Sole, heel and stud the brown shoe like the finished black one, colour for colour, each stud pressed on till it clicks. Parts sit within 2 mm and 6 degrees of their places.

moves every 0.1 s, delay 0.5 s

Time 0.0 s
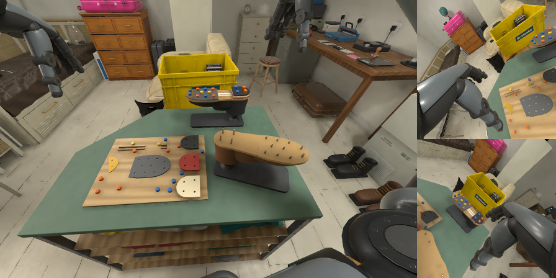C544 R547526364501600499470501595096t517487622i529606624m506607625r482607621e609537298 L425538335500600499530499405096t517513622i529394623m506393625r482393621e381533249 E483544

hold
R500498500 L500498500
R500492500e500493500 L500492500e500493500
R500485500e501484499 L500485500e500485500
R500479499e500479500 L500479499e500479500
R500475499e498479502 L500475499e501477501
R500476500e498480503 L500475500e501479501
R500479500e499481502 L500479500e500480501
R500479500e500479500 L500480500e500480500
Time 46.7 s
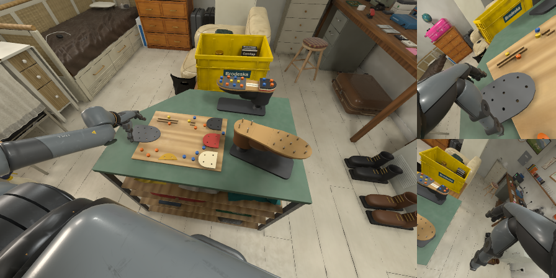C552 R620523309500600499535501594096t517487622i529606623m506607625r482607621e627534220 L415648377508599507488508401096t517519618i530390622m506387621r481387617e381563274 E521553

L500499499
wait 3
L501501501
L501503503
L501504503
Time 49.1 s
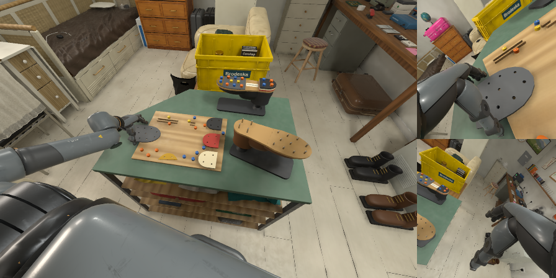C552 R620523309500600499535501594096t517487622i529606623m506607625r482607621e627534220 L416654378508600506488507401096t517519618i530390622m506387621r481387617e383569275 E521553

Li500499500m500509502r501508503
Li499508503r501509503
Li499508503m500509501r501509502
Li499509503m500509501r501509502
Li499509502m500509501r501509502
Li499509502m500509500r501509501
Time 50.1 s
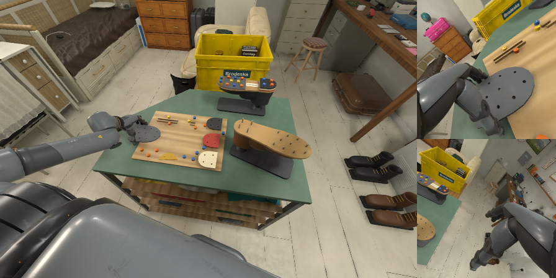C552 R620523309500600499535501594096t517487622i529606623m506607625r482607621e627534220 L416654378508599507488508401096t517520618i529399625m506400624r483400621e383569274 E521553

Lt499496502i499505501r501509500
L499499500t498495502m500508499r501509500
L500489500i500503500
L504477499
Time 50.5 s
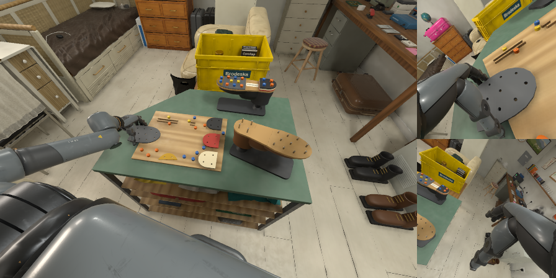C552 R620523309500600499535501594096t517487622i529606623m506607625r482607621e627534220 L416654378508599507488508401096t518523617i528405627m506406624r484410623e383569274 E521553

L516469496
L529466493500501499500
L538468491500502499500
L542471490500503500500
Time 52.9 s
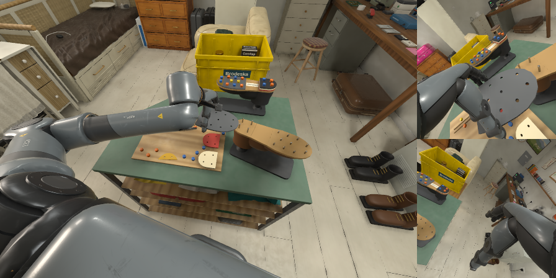C552 R620523309500600499535501594096t517487622i529606623m506607625r482607621e627534220 L508604357509599504465507406096t519525616i528408627m506409624r484414623e411579312 E521553

L551494488500503499500
L550497488500503499500e547495509
L549502488501503499500
L547507489501503499500
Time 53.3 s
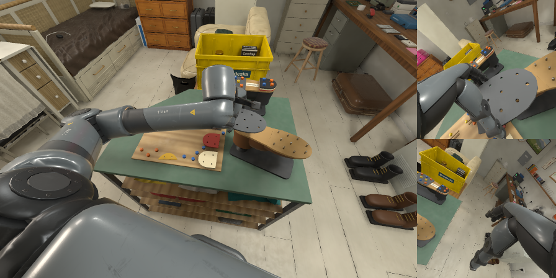C552 R620523309500600499535501594096t517487622i529606623m506607625r482607621e627534220 L531599352509599504460507409096t519525616i528408627m506409624r484414623e432581323 E521553

L538514491
L527519493
L515520496
L506517499
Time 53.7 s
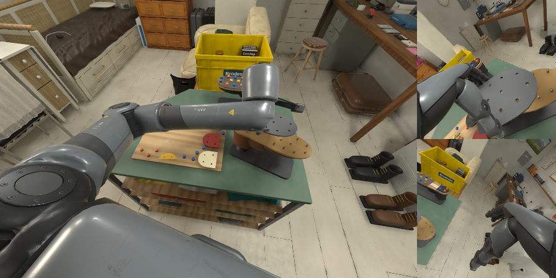C552 R620523309500600499535501594096t517487622i529606623m506607625r482607621e627534220 L553597347510599503456507411096t519525616i528408627m506409624r484414623e453580327 E521553

L501510500
hold
hold
hold
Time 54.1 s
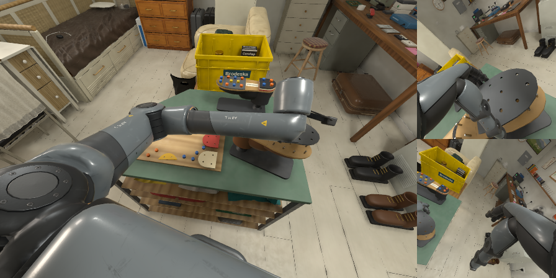C552 R620523309500600499535501594096t517487622i529606623m506607625r482607621e627534220 L568604343510599504454508412096t519525616i528408627m506409624r484414623e464582325 E521553

L499503500499501500500
L499507500499502500500
L499509500
L499508499499501500500
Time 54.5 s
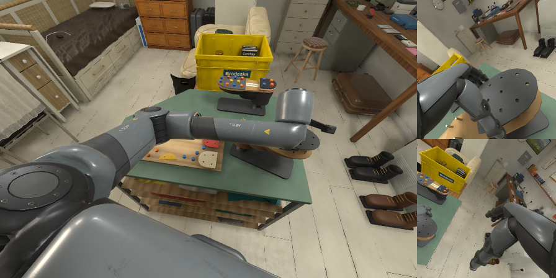C552 R620523309500600499535501594096t517487622i529606623m506607625r482607621e627534220 L569608343511599504454508412096t519525616i528408627m506409624r484414623e464583325 E521553

L499508499499502500500e497499501
L499507499
L500504499500501500500
hold
hold
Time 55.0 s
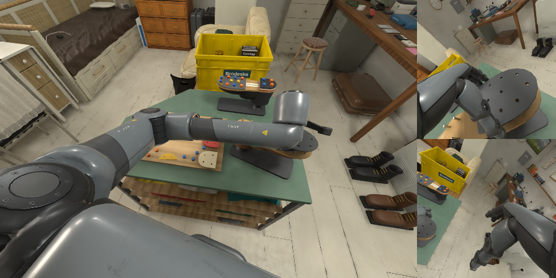C552 R620523309500600499535501594096t517487622i529606623m506607625r482607621e627534220 L569611343511599502452507413096t519525616i528408627m506409624r484414623e463585324 E521553

hold
hold
L500500500
L500502500500500499500
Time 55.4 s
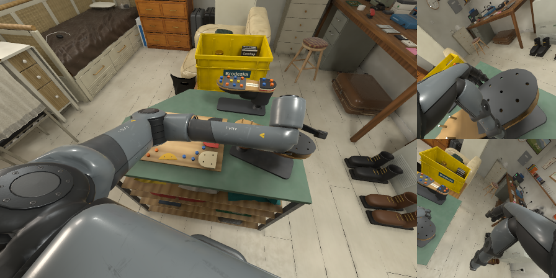C552 R620523309500600499535501594096t517487622i529606623m506607625r482607621e627534220 L569614343510599502450507413096t519525616i528408627m506409624r484414623e462584324 E521553

L500504500
L500505500
L500505500
L500504499
L499504499
L499504500
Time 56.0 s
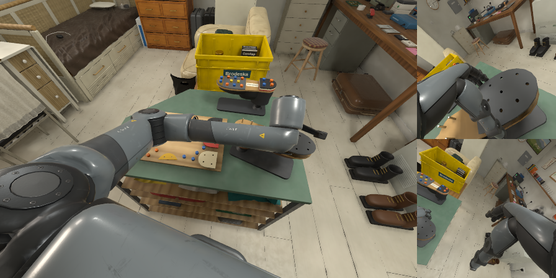C552 R620523309500600499535501594096t517487622i529606623m506607625r482607621e627534220 L569614343511599502450507414096t519525616i528408627m506409624r484414623e461585324 E521553

L500504500
L500503500
L500502500
hold
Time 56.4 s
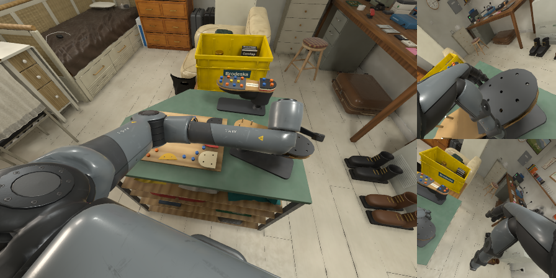C552 R620523309500600499535501594096t517487622i529606623m506607625r482607621e627534220 L569616343511599502450507414096t519525616i528408627m506409624r484414623e461586324 E521553

hold
hold
Lt499497501i500501500m500503500r500504500
Lt500501500i500501500m500501500r500501500
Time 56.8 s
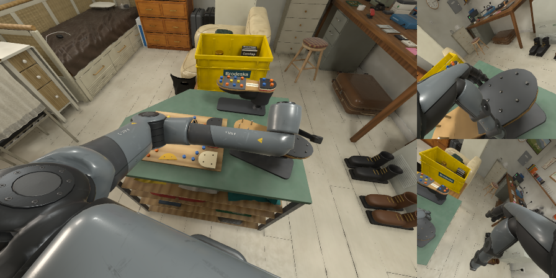C552 R620523309500600499535501594096t517487622i529606623m506607625r482607621e627534220 L569618343511599502450507414096t519525616i528408627m506409624r484414623e461586323 E521553

Li500499500m500499500r500499500
Lt500502499i500498500m500498500r500498500
Lt500502499i500497500m500497500r500497500
Lt500503498i500497500m500497500r500497500
Lt499508492i502485494m500488500r499486500
Lt499506493i502482492m500482498r498482497
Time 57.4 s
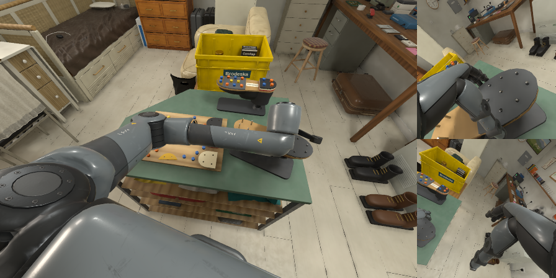C552 R620523309500600499535501594096t517487622i529606623m506607625r482607621e627534220 L569618343511599502450507414096t519527616i528407627m506408624r484413623e461586323 E521553

Lt499502496i502481491m500480494r498477493
Lt499498501i502486493m500486494r499486494
Lt499497503i501490494r499489494
Lt499497504
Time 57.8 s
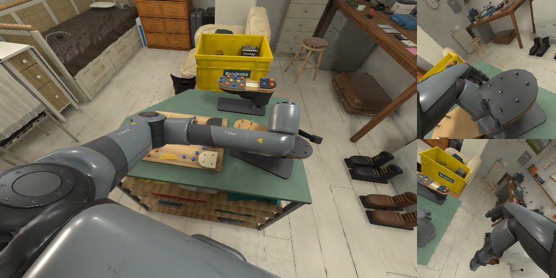C552 R620523309500600499535501594096t517487622i529606623m506607625r482607621e627534220 L569618343511599502450507414096t518531613i528402626m506403624r483408623e461586323 E521553

L500496500t500496504i501495496
L500490500t500495504
L500484500t500495503
L500479500
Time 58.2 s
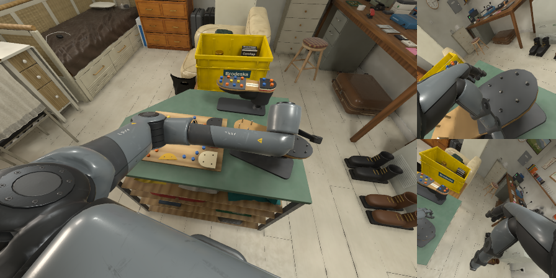C552 R620523309500600499535501594096t517487622i529606623m506607625r482607621e627534220 L569618343511599502450507414096t517532610i530386620m506383619r481386617e461586323 E521553

L500482499
L499491500i500496497
L500497500
hold
